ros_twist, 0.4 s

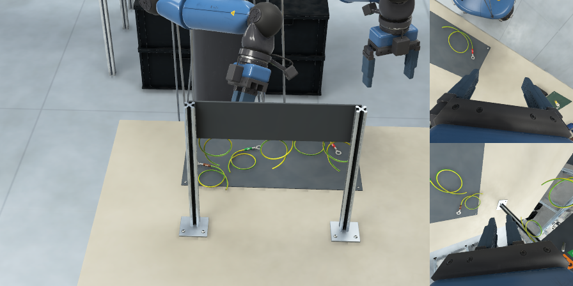R 461 -139 972, 49 -44 -75, 87 15 47, 23. L 424 237 982, 7 0 -100, 0 100 0, 94. Camera 1591 -523 1935, -73 21 -65, 30 96 -2

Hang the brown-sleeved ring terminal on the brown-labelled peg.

right_twist: {linear: {x: -0.093, y: -0.081, z: -0.107}, angular: {x: 0.76, y: 0.46, z: -0.66}}
right_gripper: {position: 0.027}
left_twist: {linear: {x: 0.000, y: 0.000, z: 0.000}, angular: {x: 0.00, y: 0.00, z: 0.00}}
left_gripper: {position: 0.094}
